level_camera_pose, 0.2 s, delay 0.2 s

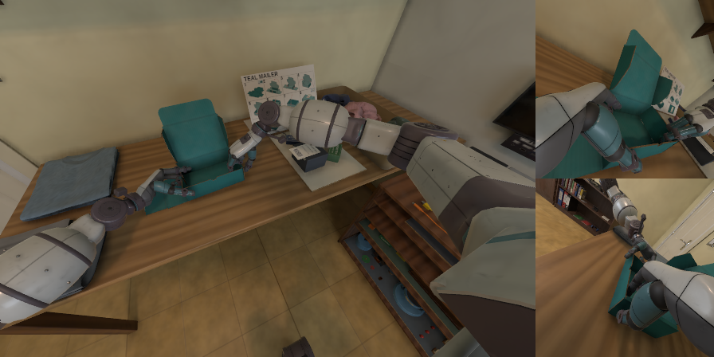R -110 539 522, -13 99 -1, -90 -13 -42, 15, tips 22 41 153, 22 98 154, 8 55 91. L -310 531 452, 88 36 32, 35 0 -94, 78, tips 22 6 153, 21 -130 153, 8 -55 93. Base. Camera 592, 0 75 66, 100 0 0
R473635380487599499410487458015t500500500i500500500m500500500 L422633363588536532535500406078t500500500i500500500m500500500 B500500500

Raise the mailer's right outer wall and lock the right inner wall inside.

R472636381487599498410487458012t500502500m500500502 L422636363589533532536494407074t501495501i487496494m499499502
